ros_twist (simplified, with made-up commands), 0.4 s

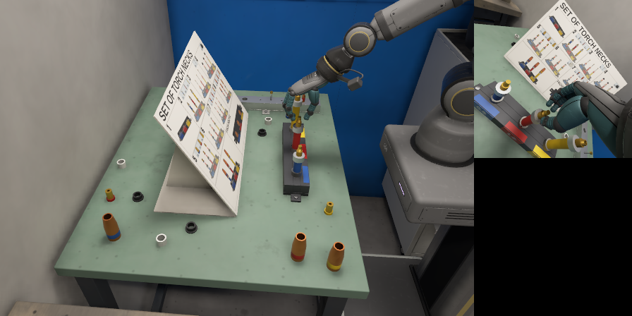R 418 -8 144, 0 0 -100, 100 -1 0, 19, tips 12 24 105, 20 56 105, 5 55 106. Base. Camera 514 737 627, 6 -76 -64, -100 -7 0

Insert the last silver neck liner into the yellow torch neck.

twist: {linear: {x: 0.000, y: -0.001, z: 0.015}, angular: {x: 0.00, y: 0.00, z: 0.00}}
gripper: {position: 0.019}
thumb: {thumb_x: 0.000, thumb_y: 0.000, thumb_z: 0.000}
index: {index_x: 0.001, index_y: -0.008, index_z: -0.001}
middle: {middle_x: 0.000, middle_y: 0.000, middle_z: 0.000}
cmd_vel: {linear: {x: 0.000, y: 0.000}, angular: {z: 0.000}}
